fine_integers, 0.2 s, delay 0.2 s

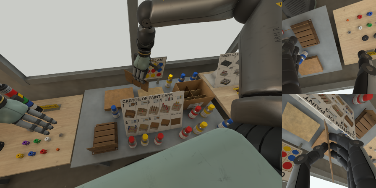R 532 -175 380, -6 10 -99, -53 84 11, 0, tips 0 -9 144, 23 7 146, 0 7 146, -23 8 146. L 440 341 374, -1 0 -100, 50 86 -1, 126, tips 0 76 145, 23 -74 147, 0 -74 147, -23 -74 147. Base. Camera 126 -24 804, 57 -21 -79, -34 -94 0
53154,-17478,38010,8664,-29813,-1693,0,0,-939,14427,2303,657,14629,0,711,14627,-2303,761,14641,43996,34059,37406,-8156,-30222,84,12610,0,7574,14486,2303,-7405,14655,0,-7405,14655,-2303,-7405,14655,0,0,0

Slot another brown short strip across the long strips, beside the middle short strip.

58046,-27952,35089,5246,-30729,-1730,0,0,-261,14147,2303,189,14441,0,402,14525,-2303,477,14514,43988,34033,37452,-8159,-30222,68,12610,0,7573,14486,2303,-7405,14655,0,-7405,14655,-2303,-7405,14655,2,-3,2
